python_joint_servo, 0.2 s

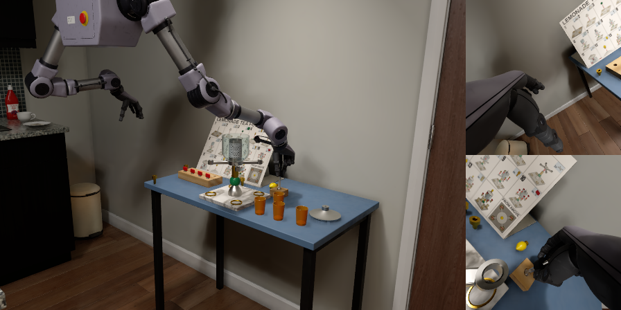R joints 19 20 52 44 -41 -40, 526 -427 106, 0 0 -100, 97 24 0, 22, tips 15 27 125, 22 64 126, 5 64 126, -11 40 67, -27 38 60. L joints -27 24 126 12 -60 16, 346 344 269, 0 0 -100, -100 0 0, 96, tips 15 12 123, 26 -105 124, 5 -106 125, -16 -106 122, -40 -102 103. Torso joints 761. Base. Camera -787 -1295 562, 74 63 -24, 65 -76 1
right.servo_j([0.324, 0.344, 0.902, 0.761, -0.713, -0.704])
right.gripper.move(0.022)
right.move_thumb(0.015, 0.027, 0.125)
right.move_index(0.022, 0.064, 0.126)
right.move_middle(0.005, 0.064, 0.126)
right.move_ring(-0.011, 0.040, 0.067)
right.move_little(-0.027, 0.038, 0.060)
left.servo_j([-0.471, 0.412, 2.195, 0.204, -1.054, 0.273])
left.gripper.move(0.096)
left.move_thumb(0.015, 0.012, 0.123)
left.move_index(0.026, -0.105, 0.124)
left.move_middle(0.005, -0.106, 0.125)
left.move_ring(-0.016, -0.106, 0.122)
left.move_little(-0.040, -0.102, 0.103)
torso.move(0.761)
base.move(0.000, 0.000, 0.000)

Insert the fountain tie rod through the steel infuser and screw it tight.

right.gripper.move(0.005)
right.move_thumb(0.016, 0.047, 0.118)
right.move_index(0.021, 0.055, 0.122)
right.move_middle(0.005, 0.057, 0.122)
right.move_ring(-0.011, 0.040, 0.064)
right.move_little(-0.027, 0.038, 0.058)
